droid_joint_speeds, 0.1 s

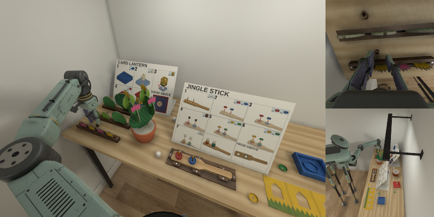R joints -67 95 84 63 -91 -97 30, 755 373 55, 0 0 -100, -45 -89 0, 31. Torso joints 603. Base. Camera 242 0 544, 78 0 -62, 0 -100 0

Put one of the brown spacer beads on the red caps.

[0.00, -0.02, 0.00, 0.01, 0.01, 0.01, 0.06, 0.74, 0.000, 0.000, 0.000, 0.00]
